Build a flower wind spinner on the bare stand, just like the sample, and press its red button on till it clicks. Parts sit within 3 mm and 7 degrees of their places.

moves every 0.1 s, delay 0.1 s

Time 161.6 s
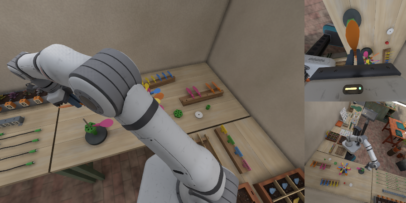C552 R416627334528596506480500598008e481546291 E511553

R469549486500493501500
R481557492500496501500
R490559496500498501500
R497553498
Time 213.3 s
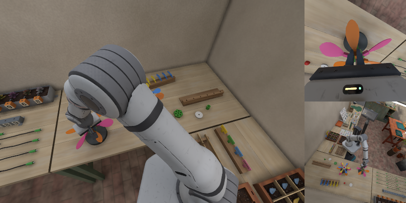C552 R420670325485598514430500429008e483543289 E511553

R500507500
R500504500
hold
hold
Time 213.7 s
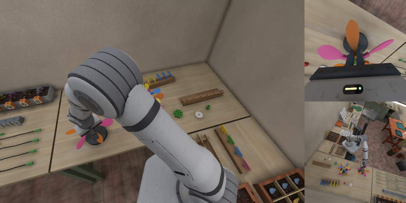C552 R420673325485598514430499429008e482545289 E511553

hold
R500500500500500500512
hold
hold
hold
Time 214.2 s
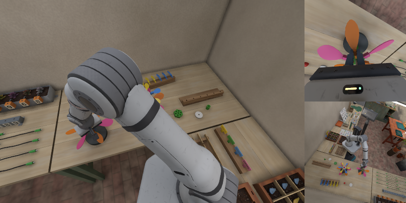C552 R420673325485598514430499429014e482545289 E511553

hold
hold
R500495500
R500486500
R501474501500500500540
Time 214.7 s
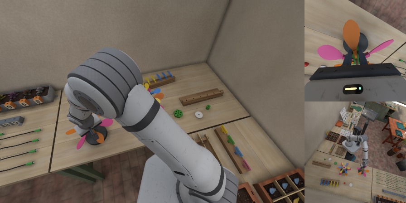C552 R420672325485598514430499429020e482544289 E511553

R501462504500501500540
R501454512500503500540
R501452523501506501540
R502459537503510502533
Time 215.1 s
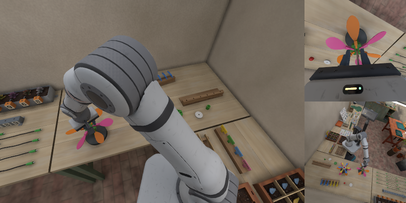C552 R420657327485598514429499430035e489537287 E511553

R504472550504513503500
R505487557504515503500
R505499560505515503500
R505507560505515503500
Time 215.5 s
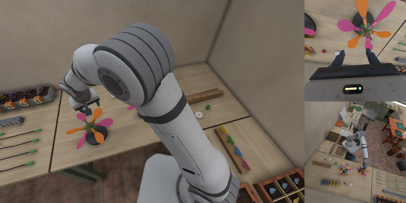C552 R421644347484596522417499444068e494536291 E511553

R505512560506515502500
R505515559506516502500
R505517559506515502500
R505519557506515502500
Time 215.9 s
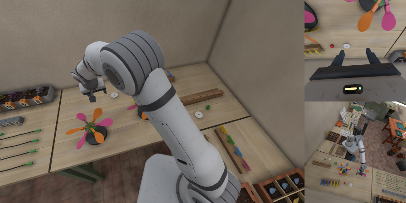C552 R423648373487594532407500464068e491545303 E511553

R504524555506514501500
R504531552506513501500
R504538547505512501500
R503545539504511501500
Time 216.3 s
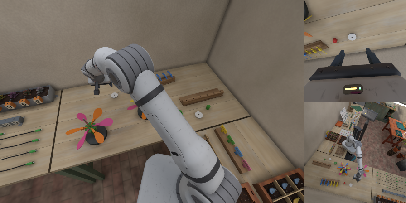C552 R425658397493591542401500485068e486559315 E511553

R502551530504508500500
R501550520503505500500
R500545511502503500500
R500535504
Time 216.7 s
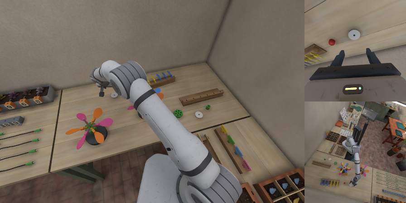C553 R427678411499589546400500498068e481579325 E511553

R500525500
R500514499
hold
R499501500
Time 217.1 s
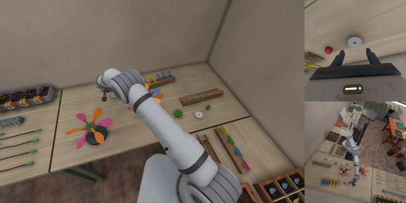C552 R427690412499588547400500499068e479587327 E511553

hold
hold
hold
R501510501
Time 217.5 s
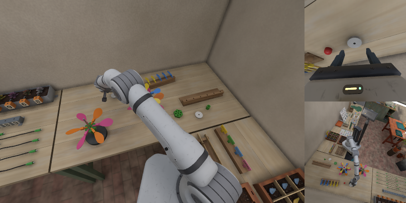C552 R426690412499588547400500499068e479587327 E511553

R501520502
R501524501
R500519500
R500510500
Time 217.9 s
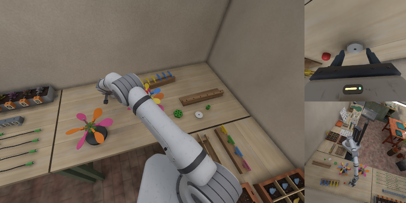C553 R427698412499588547400500499068e479592329 E511553

hold
hold
hold
R500500500500500500477
hold
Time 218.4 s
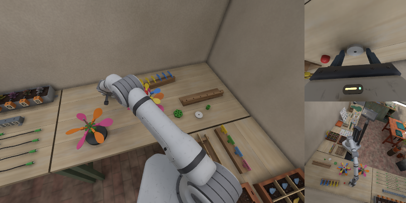C552 R426700413499588547400500499068e478595329 E511553

hold
hold
hold
hold
R500493498500500500492
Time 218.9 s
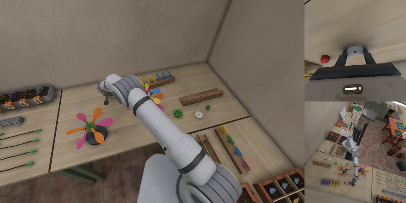C552 R426700413499588547400500499050e478595329 E511553

R500481494
R500467487
R500457479
R499452473
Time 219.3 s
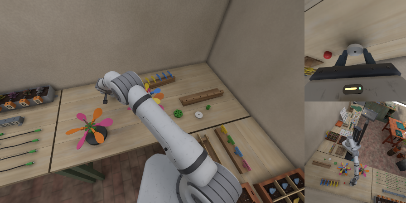C553 R427692410499588547400499499050e479587327 E511553

R498453469499501500500
R497456466499502500500
R496458463500502499500
R495460460500503499500
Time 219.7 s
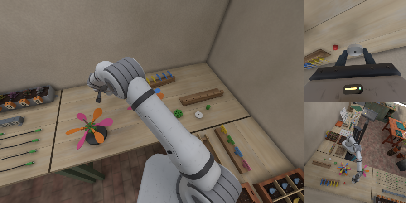C553 R426672397499588547400499500050e481567317 E511553

R493464457500503500500
R492468455499504500500
R491471453499504499500
R489475451500505499500
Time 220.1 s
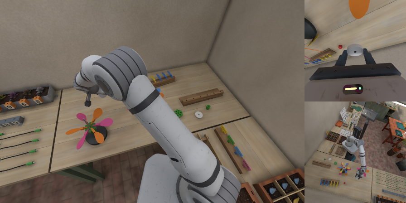C552 R423657379501588547400499504050e483552304 E511553

R488479449500505500500
R488482448499505500500
R488484448499506500500
R488486448500506500500
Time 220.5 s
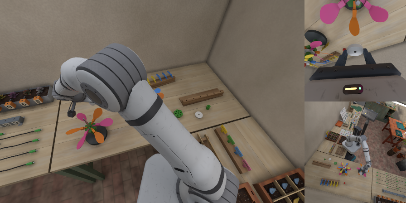C552 R419647357505588547401499511050e483544291 E511553

R487488447500506499500
R488491449500505499500
R489495455500505500500
R491500465499504500500
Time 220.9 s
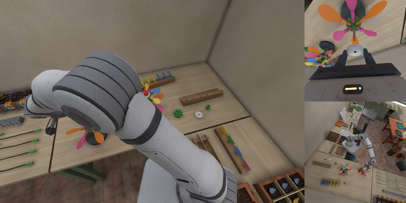C552 R414642334509588547402499520050e482541280 E511553

R494506478499502500500
R498508490500501500500
R500505497
hold
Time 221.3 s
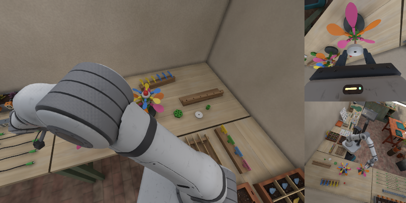C552 R411643323511588546403499524050e480541275 E511553

hold
hold
hold
R503501512499500500500
R505503522
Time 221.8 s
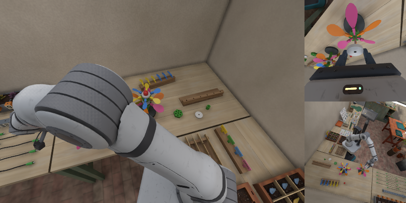C552 R411644323511588546403499524050e480542275 E511553

R505506524
R504507518499500500500
R502507509
R501508503
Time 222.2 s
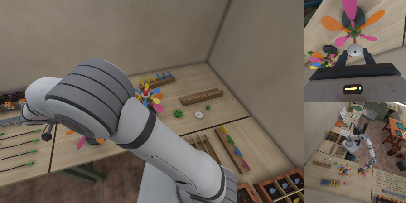C552 R413646332511589545403500524050e480543280 E511553

R501511500
R500516499
R500526500
R500535500
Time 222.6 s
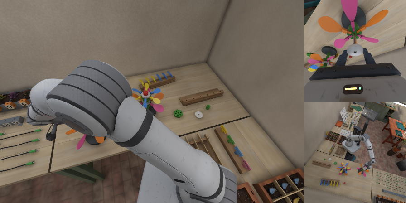C552 R413651333511589545403500524050e478545281 E511553

R501536500
R501531500
R500522499500500501500
R500514500
